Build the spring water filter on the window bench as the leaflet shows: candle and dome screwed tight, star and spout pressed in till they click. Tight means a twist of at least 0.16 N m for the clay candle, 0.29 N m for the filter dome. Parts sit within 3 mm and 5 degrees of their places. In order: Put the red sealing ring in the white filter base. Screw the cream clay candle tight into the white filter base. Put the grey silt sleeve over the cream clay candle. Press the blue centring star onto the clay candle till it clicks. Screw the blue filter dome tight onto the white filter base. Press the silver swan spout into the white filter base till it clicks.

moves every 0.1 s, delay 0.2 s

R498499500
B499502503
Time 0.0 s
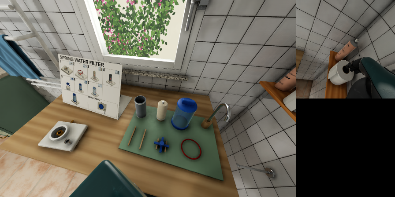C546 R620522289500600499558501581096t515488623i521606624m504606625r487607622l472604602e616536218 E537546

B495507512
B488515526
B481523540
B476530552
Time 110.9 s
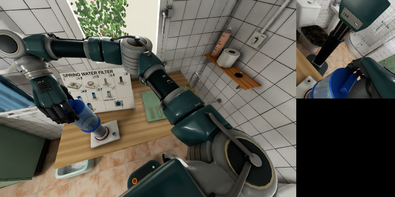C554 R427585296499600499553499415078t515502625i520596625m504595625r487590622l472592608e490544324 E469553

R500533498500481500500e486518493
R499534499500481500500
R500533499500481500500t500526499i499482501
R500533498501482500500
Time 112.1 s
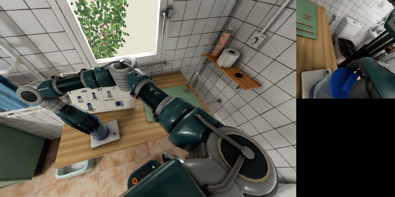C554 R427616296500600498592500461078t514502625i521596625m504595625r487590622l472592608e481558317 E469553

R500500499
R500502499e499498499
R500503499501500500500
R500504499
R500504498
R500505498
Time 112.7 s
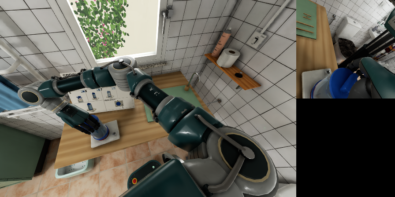C554 R427617296500600498592500461078t514502625i521596625m504595625r487590622l472592608e480558317 E469553

R500503499
R500499499
hold
hold
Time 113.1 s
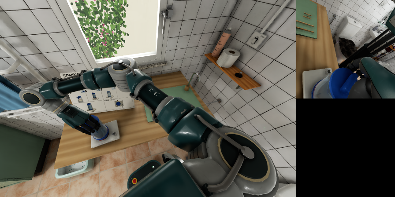C554 R427619296500600498592500461078t515502625i521596625m504595625r487590622l472592608e480559317 E469553

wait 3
R500499498500514500500
R501500498500529500500t500522499i499483501m501491500
R501500499500544501500t500520500i499484501m501492500e524508517
R501500499500553501500t500518500i499485501
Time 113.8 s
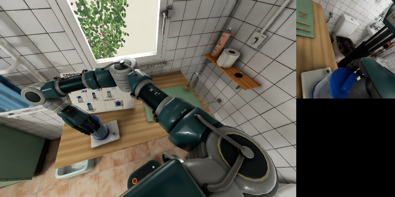C554 R427619296500600499587500450078t515502625i521596625m504595625r487590622l472592608e481559318 E469553

R501500499500558501500t500518500i499486501m501493500e542506525
R501500499500559500500t500517500m500493500
R501500499500559500500t500517500i498487501m500494500e552500523
R501500499500559500500t501516500
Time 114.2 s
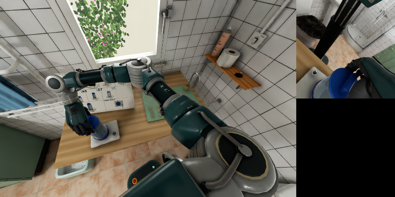C554 R427619296499600499532500405079t514501625i521595625m505595625r487590622l472592608e493562326 E469553

R501500498501558501500
R501500498501557501500e543484512
R500499498500550501500e531471508
R500499498500542500500
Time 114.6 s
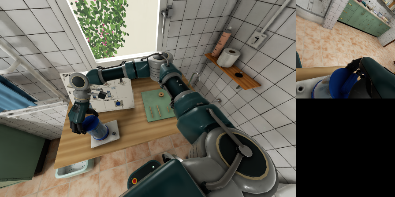C554 R427619296500600500445500417079t514501625i521595625m504595625r487590622l472592608e517560335 E469553

R500500499501537500500
R501500498501535500500
R501500498501534500500t502516501i499488501e504490500
R501500498500534500500
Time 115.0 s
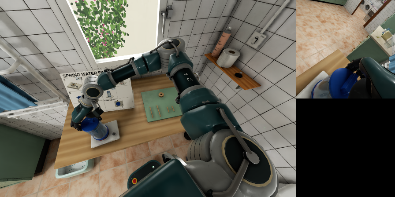C554 R427619296500600499409500458079t514501625i521595625m504595625r487590622l472592608e522548336 E469553

R501500498500536499500t502515501
R500500497500541499500
R499500497501546499500
R499500497501552500500
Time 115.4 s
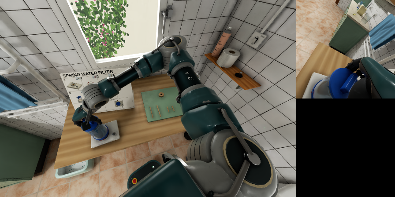C554 R428619296501600499400501499079t515501625i521596625m504596625r487590622l472592608e523549336 E469553

R499500498501556499500e458516490
R499500498500559499500e449514484
R499500498501560499500
R499500498501560499500e449515477
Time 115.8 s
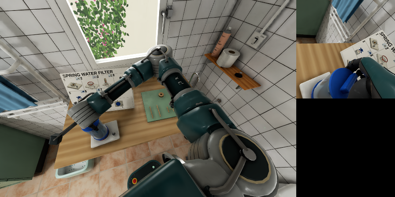C554 R427620295501600498424502565079t515501625i521596625m505595625r487590622l472592608e511556334 E469553

R499500498500560498500e451497475
R499500498500560498500e455492474
R499501498501560498500t502514500i499489501m500495500e463497476
R500500498500553499500t501506500i500495500m500498500e472498480
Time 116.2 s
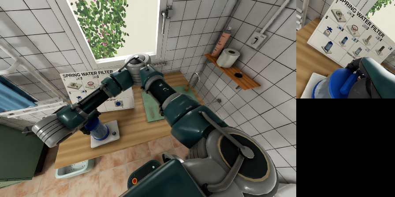C554 R427620296500600498497502600079t514501625i521595625m504595625r487590622l472592608e492560325 E469553

R500500498500543499500t501500500i500501500m501500500e480493485
R500500498500529499500t500499500m500501500r500501500l500501500e487490490
R500500498499515499500t500498500i500501500m500502500r500502500l500502499
R500500498499506499500t500498500i500502500m500502500r500503500l500503499
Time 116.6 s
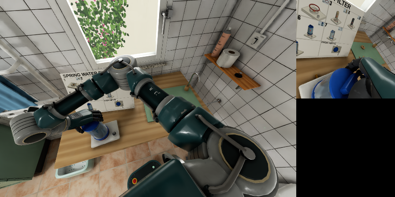C554 R427620296500600499563501577082t514499624i521597625m505597625r487590622l472592608e479556317 E469553

Rt500496500i500503500m500503500r500505500l500504498
Rt501492499i499504500m500507500r500512500l500510496
Rt501493499i500502500r500509500
Rt501495499i500503499r500508500
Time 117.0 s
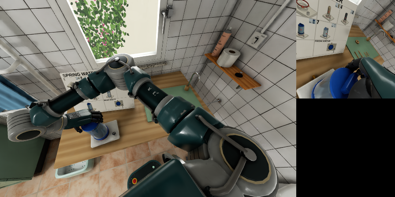C554 R427619296500600498567501574088t514496624i521600625m504599625r487595622l472594608e479555316 E469553

Ri500503500l499506497
Rt500498500
R501499499i500501500
hold
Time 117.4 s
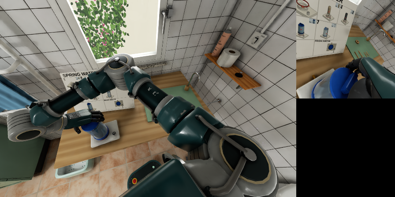C554 R427619296501600498567501574096t515490623i521604624m504605625r487605622l472602604e479555316 E469553

hold
hold
R501500499500486501500
R501500499501471501500
R502499499501456500500
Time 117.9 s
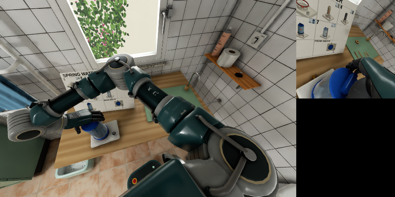C554 R427619296501600498567501574096t515489623i521604624m504605625r487605622l472604603e479555316 E469553

R502499499501448500500
R502499499500443500500e534504524
R502500499500442500500
R502501500500441500500e545493524
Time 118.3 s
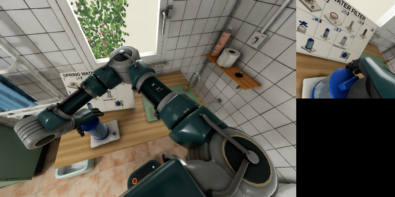C554 R427619296500600499520501598096t515489623i521604624m504605625r487605622l472604603e485550321 E469553

R501500500500441500500
R501499499500441500500
R501499499499442500500e550489515
R500499499499445501500
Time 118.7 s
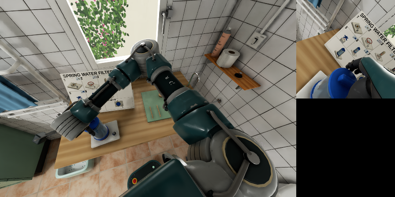C554 R427620296501600499442501581096t515489623i521604624m504605625r487605622l472604603e501549330 E469553

R499499500499449501500e531484505
R499500500499456501500
R499499500499464501500
R499499499499470500500
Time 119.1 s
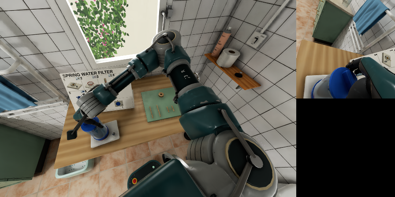C554 R428620296501600499402501517096t515489623i521605624m504605625r487605622l472604603e517543335 E469553

R498499500500472500500
R498499500500472500500e501513502
R499500500500470500500e508541507
R500500499500468500500e505554506
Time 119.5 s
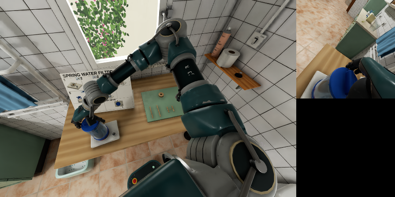C554 R428620296501600499404501471096t515489623i521605624m504605625r487605622l472604603e519537334 E469553

R500500499500465500500e500557502
R499500498500457500500
R499500498500448500500
R498501498500442500500
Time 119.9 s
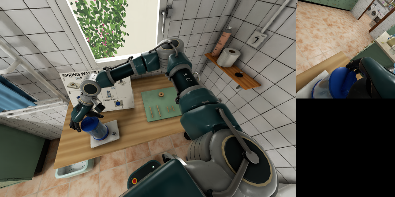C554 R427619296501600499425500434096t515489623i521604624m504605625r487605622l472604603e520554336 E469553

R498500498500441500500
R499500498500441500500e448502480
R499500499501441500500
R499500499502441500500
